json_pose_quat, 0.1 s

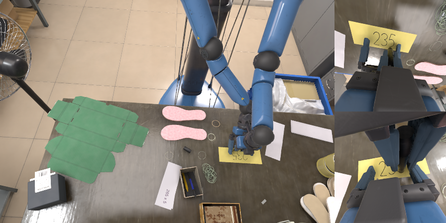R 584 132 19, 75 -3 -66, -4 -100 0, 94. L 582 107 73, -11 0 -99, -4 -100 0, 16. Base. Camera 882 -271 973, -47 4 -88, -1 100 5
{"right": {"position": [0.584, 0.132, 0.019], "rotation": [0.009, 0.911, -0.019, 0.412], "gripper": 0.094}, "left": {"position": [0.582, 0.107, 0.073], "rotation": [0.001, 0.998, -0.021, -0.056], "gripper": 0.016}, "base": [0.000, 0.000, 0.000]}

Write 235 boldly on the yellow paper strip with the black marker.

{"right": {"position": [0.583, 0.131, 0.013], "rotation": [0.009, 0.914, -0.019, 0.406]}, "left": {"position": [0.585, 0.114, 0.070], "rotation": [-0.004, 0.998, -0.021, -0.058], "gripper": 0.000}, "base": [0.000, 0.000, 0.001]}
